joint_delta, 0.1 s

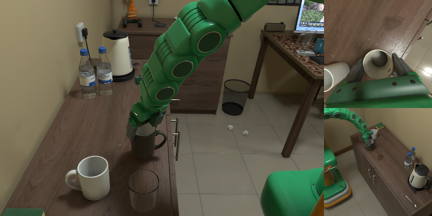R joints -84 7 9 27 132 -13 71, 237 576 110, 27 22 -94, 64 -77 1, 78. Camera -396 547 605, 84 -4 -55, -2 -100 4

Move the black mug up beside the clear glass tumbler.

R465496481506532502543490
